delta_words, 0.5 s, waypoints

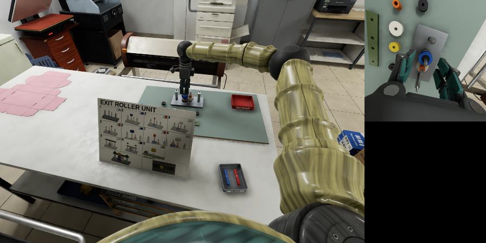R 16 606 865, 0 100 0, 14 0 99, 55. Base. Head -24 46. Camera 720, 0 72 70, 100 0 0

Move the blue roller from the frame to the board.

R down 40 away 1 B500500500 E500500
